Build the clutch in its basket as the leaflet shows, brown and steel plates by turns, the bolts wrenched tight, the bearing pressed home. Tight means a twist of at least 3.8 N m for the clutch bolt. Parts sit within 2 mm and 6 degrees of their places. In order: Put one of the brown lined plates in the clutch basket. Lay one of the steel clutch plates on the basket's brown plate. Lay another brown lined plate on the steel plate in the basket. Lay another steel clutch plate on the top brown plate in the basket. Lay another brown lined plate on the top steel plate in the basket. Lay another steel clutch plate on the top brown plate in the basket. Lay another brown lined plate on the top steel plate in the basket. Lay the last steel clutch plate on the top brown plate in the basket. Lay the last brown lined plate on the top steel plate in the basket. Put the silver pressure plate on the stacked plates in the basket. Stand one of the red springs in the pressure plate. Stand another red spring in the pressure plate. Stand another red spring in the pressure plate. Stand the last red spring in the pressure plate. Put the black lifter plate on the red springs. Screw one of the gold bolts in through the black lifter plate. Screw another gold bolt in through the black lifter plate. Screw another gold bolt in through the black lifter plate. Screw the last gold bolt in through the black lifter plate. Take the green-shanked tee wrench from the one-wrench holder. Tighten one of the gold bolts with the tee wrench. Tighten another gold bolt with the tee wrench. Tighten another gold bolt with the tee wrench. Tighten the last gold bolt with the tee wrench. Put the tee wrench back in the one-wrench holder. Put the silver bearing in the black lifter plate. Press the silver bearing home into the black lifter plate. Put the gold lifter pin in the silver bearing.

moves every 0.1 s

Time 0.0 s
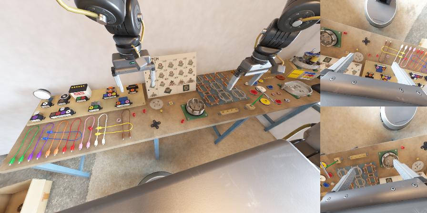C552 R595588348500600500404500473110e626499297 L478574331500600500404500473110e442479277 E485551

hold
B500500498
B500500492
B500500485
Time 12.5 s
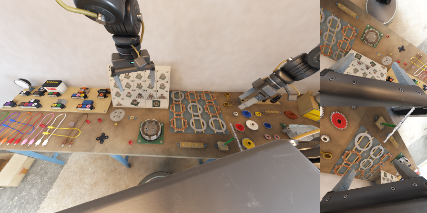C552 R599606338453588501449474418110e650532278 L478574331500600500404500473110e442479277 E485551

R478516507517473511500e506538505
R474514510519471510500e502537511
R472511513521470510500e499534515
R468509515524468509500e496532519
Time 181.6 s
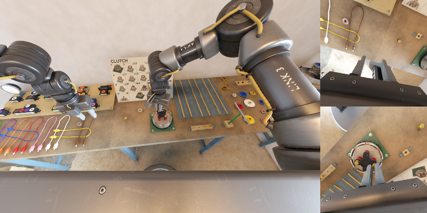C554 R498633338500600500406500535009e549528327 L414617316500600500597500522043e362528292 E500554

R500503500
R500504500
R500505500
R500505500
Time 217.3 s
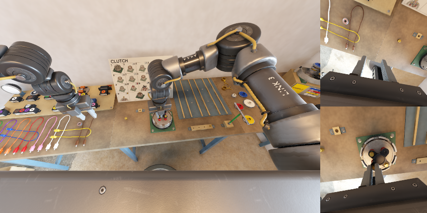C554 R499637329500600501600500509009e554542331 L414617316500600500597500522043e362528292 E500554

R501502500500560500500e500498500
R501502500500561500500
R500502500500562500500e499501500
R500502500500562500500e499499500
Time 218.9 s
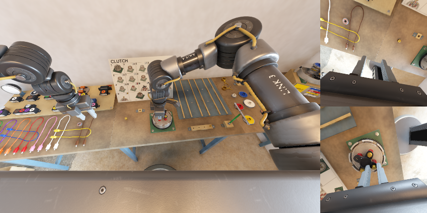C554 R499638329501600500513500401019e552538330 L414617316500600500597500522043e362528292 E500554

R500500500500440500500e495486497
R500500500500439500500
R500499500500440500500
R500499500500439500500e495486496
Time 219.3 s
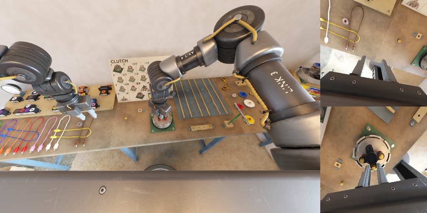C554 R499638329500600500585500448019e550533329 L414617316500600500597500522043e362528292 E500554

R500500500500439500500
R500500500500439500500e492486495
R500500500500441500500
R500500500500441500500e498495498
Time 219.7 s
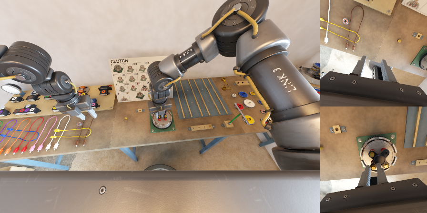C554 R499637329500600501594500534019e546527327 L414617316500600500597500522043e362528292 E500554

R500500499500439500500
R500499500500440500500e502501501
R500499500500440500500
R500501500499440500500e500500500
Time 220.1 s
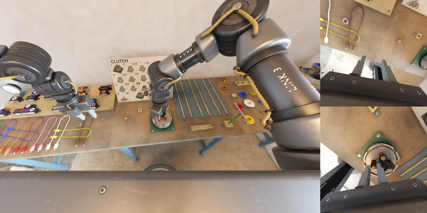C554 R499637329500600500533500594019e546527326 L414617316500600500597500522043e362528292 E500554

R500500500500439500500e499498499
R500500500500440500500e502501501
R501500500500440500500
R501500500500440500500e500501500
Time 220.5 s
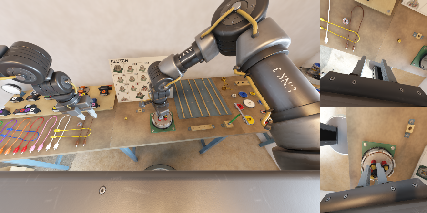C554 R499638329500600500446500584019e546527326 L414617316500600500597500522043e362528292 E500554

R500499500500440500500e501501500
R500500500500448500481
R500500500500489500500
R500500500500534500500
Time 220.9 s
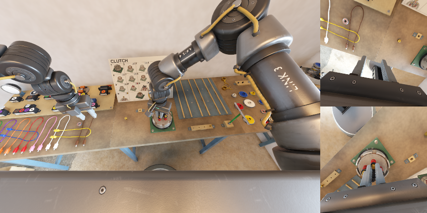C554 R499637329500600500408500540009e546526326 L414617316500600500597500522043e362528292 E500554

R500500499500556500500
R500500500500561500500
R500500500500561500500
R500500500500560501500e508511504
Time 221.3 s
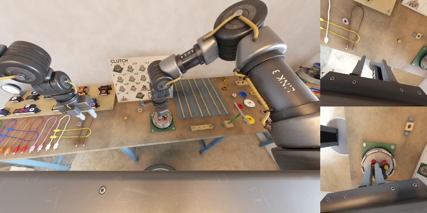C554 R499637329500600500470500595009e549532328 L414617316500600500597500522043e362528292 E500554

R500500500500560501500
R500500501500560500500
R500500501500561500500
R500500501500560500500
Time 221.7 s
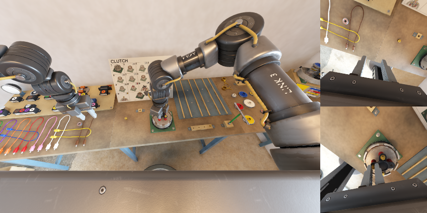C554 R499637329500600500556500583009e552538330 L414617316500600500597500522043e362528292 E500554

R500500501500560500500
R500500501501560500500e504510502
R500500501501561500500
R500499501500560500500e500502500
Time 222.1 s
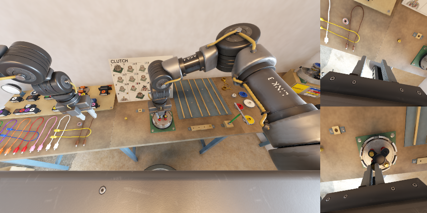C554 R499638329500600500600500509009e554543331 L414617316500600500597500522043e362528292 E500554

R501499501500561500500e498498499
R501499501500561500500e500500500
R501499501500560500500e500499500
R501499501500560499500
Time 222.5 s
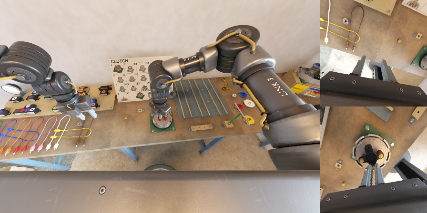C554 R499638328500600500569500427009e555543331 L414617316500600500597500522043e362528292 E500554

R501499501500560499500e497497499
R501499501500560500500e498495499
R501499501500560500500
R501499501500561500500e500500500
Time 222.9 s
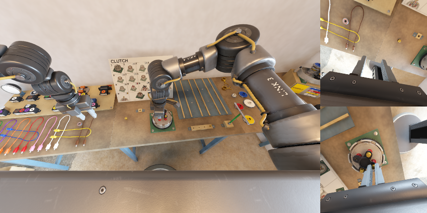C554 R499638329500600500487500401009e555544331 L414617316500600500597500522043e362528292 E500554

R501499500500560500500e501497500
R501499500500555500500
R501499500500536500500
R501499500500513500500
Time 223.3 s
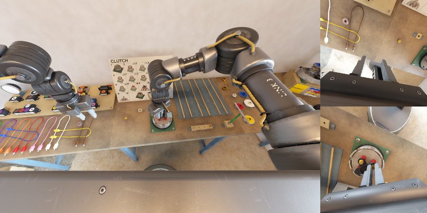C554 R499637329500600500423500436009e555545331 L414617316500600500597500522043e362528292 E500554

hold
hold
R501499500500475500510
R501499500500450500500e496487498
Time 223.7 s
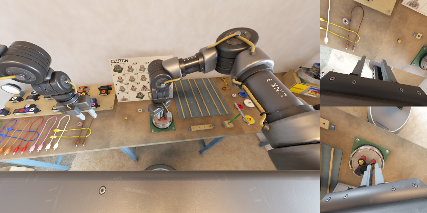C554 R499637329500600500431500428009e555544331 L414617316500600500597500522043e362528292 E500554

R501499500500440500500
R500499499500440500500
R500499500500440500500
R500500500500440499500e493486497
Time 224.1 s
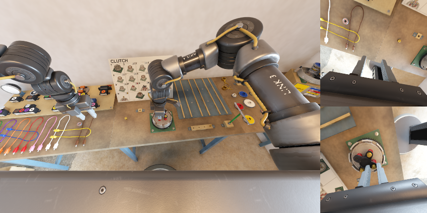C554 R499637329500600500512500401019e553539330 L414617316500600500597500522043e362528292 E500554

R500500500500439500500
R500500500500439500500
R500500500500439500500e492486496
R500500499500440500500
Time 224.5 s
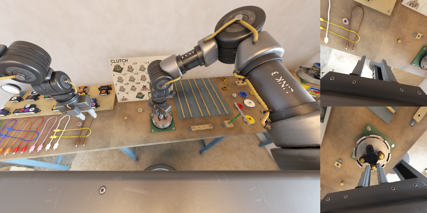C554 R499637329500600500585500448019e550533329 L414617316500600500597500522043e362528292 E500554

R500499500500439500500
R500500500500440500500e492486495
R501500500500440500500
R501499500500440500500e498494498
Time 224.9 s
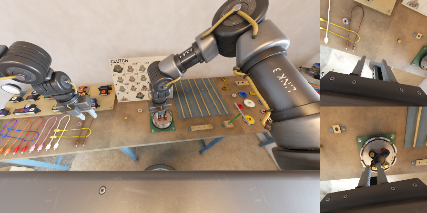C554 R499637329500600500594500534019e546527327 L414617316500600500597500522043e362528292 E500554

R500499500500440501500
R500500500500440501500e499497499
R500500500500440500500e500500500
R500500500500440500500
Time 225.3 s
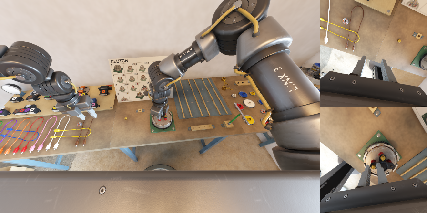C554 R499637329500600500533500595019e546527326 L414617316500600500597500522043e362528292 E500554

R500500500500439500500e500500500
R500500500500439500500e502501501
R500500500500440500500e501503501
R501500500500439500500e500500500
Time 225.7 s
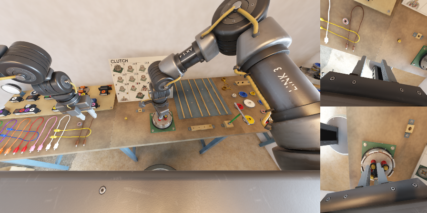C554 R499637329500600500445500584019e546527326 L414617316500600500597500522043e362528292 E500554

R500500500500440500500e500500500
R500499500500448500481
R500500499500490500500
R500500499500534500500
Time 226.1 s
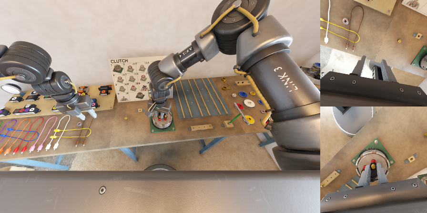C554 R499637329500600500408500539013e546526326 L414617316500600500597500522043e362528292 E500554

R501500500500556500500
R500500500500561500500
R500500500500561500500
R500500500500561500500
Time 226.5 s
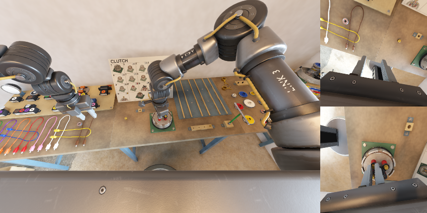C554 R499637329500600500470500595009e550532328 L414617316500600500597500522043e362528292 E500554

R500500500500560500500
R500500501500560500500e506511503
R500500501500560500500
R500500501501560500500
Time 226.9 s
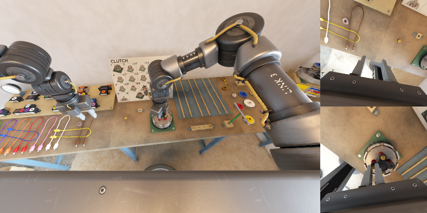C554 R499637329500600500555500583009e552538330 L414617316500600500597500522043e362528292 E500554

R500500501501561500500
R500500501500560500500
R500500501500560500500e504511502
R501500501500560500500e500500500
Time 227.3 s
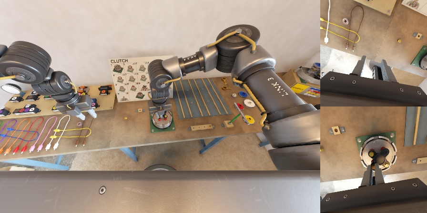C554 R499637329500600500600500508009e555544331 L414617316500600500597500522043e362528292 E500554

R501500501500560500500e498497499
R501500501500560499500e497496499
R501500501500560499500e499499500
R501500501500560500500e500502500
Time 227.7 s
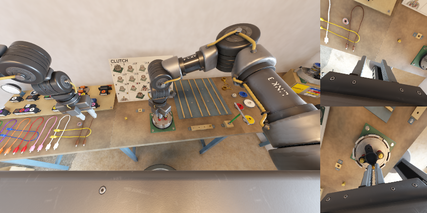C554 R499637329500600500569500427009e554543331 L414617316500600500597500522043e362528292 E500554

R501500501500559500500e500499500
R501500501500560499500e499500500
R501500501500560499500e499500500
R501500501500561500500e498498499
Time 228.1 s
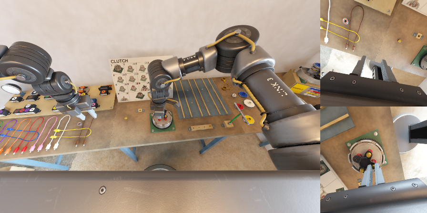C554 R499637329500600500486500401009e554543331 L414617316500600500597500522043e362528292 E500554

R501500500500560500500
R501500500500552500510
R501500500500511500500
R501500500500466500500e497491499
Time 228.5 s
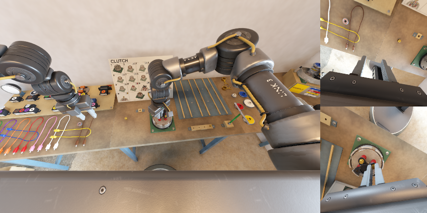C554 R499637329500600500433500426009e555545331 L414617316500600500597500522043e362528292 E500554

R501500500500444500500
R500500500500439500500
R499500500500440500500e493486497
R499500500500440500500
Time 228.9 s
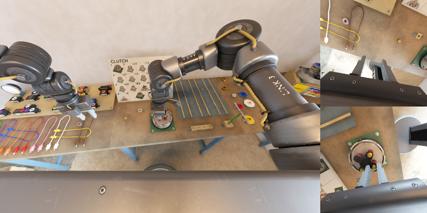C554 R499637329500600500513500401019e553539330 L414617316500600500597500522043e362528292 E500554

R500500500500440500500
R500500500500440500500e494486497
R501500500500439500500
R500500499500439500500
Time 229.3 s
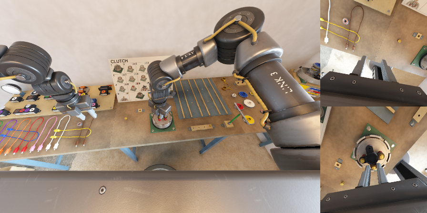C554 R499638329500600500585500448019e550534329 L414617316500600500597500522043e362528292 E500554

R500500500500439500500e494486496
R500500500500439500500
R501500500500440500500
R501500500500440500500
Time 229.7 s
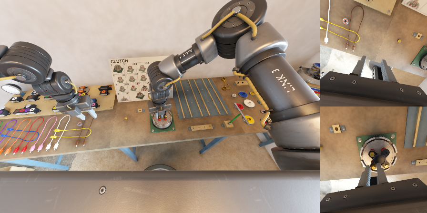C554 R499638329500600500594499534019e547529327 L414617316500600500597500522043e362528292 E500554

R500500500500440501500e498495498
R500500500500439501500e500498499
R500500500500439500500e503501501
R500500501500440500500
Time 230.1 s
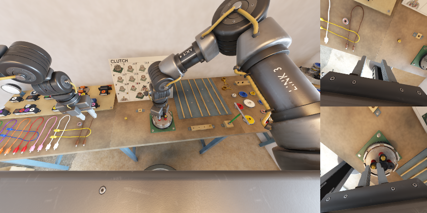C554 R499637329500600500532500595019e546527327 L414617316500600500597500522043e362528292 E500554

R500500500500440500500e500500500
R500500500500440500500
R500500500500439500500e501502501
R500500500500439500500
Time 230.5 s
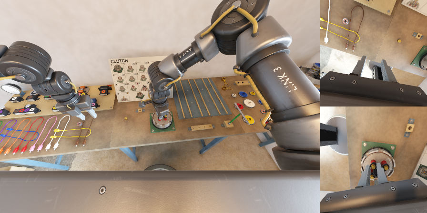C554 R499638329500600500446500584019e546527326 L414617316500600500597500522043e362528292 E500554

R501500500500439500500e502502501
R500500500500444500500
R500500500500465500500
R500500500500487500500
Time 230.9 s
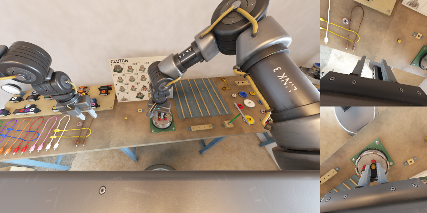C554 R499638329500600500403500525019e545526326 L414617316500600500597500522043e362528292 E500554

hold
hold
R500500500500526500481
R500500500500550500500
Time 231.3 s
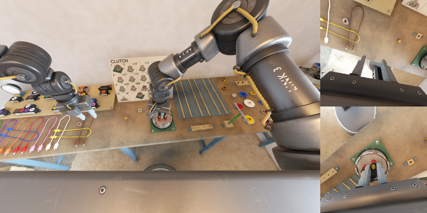C554 R499638329500600500407500536019e546527326 L414617316500600500597500522043e362528292 E500554

R501500500500560500500
R500500500500561500500
R500500500500561500500
R500500500500560500500
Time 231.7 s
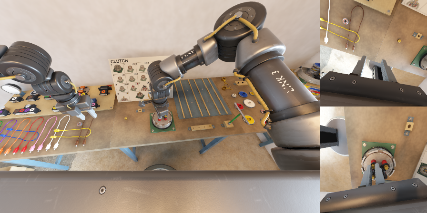C554 R499638329500600500470500596010e550533329 L414617316500600500597500522043e362528292 E500554

R500500500500559500500
R500500501500560500500e506511503
R500500501500560500500
R500500501501560500500
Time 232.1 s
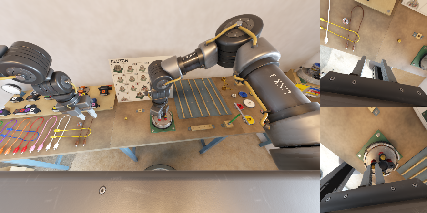C554 R499638329500600500555500584010e553539330 L414617316500600500597500522043e362528292 E500554

R500500501501561500500
R500500501500561500500e505510502
R500500501500561500500
R500500501500560500500e500500500
